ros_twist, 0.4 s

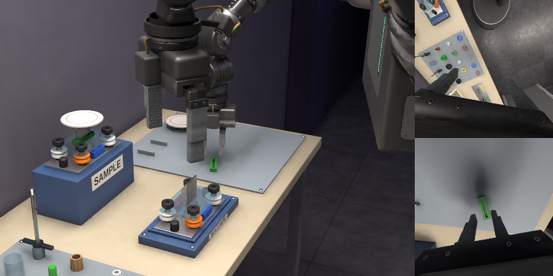R 464 -347 50, 0 0 -100, -100 -9 0, 32. L 419 359 400, 0 0 -100, -61 79 0, 110. Camera 267 1093 728, 13 -90 -41, -99 -15 1

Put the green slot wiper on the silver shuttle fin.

right_twist: {linear: {x: -0.002, y: -0.009, z: -0.028}, angular: {x: 0.00, y: 0.01, z: 0.03}}
right_gripper: {position: 0.032}
left_twist: {linear: {x: 0.000, y: 0.000, z: 0.000}, angular: {x: 0.00, y: 0.00, z: 0.00}}
left_gripper: {position: 0.110}
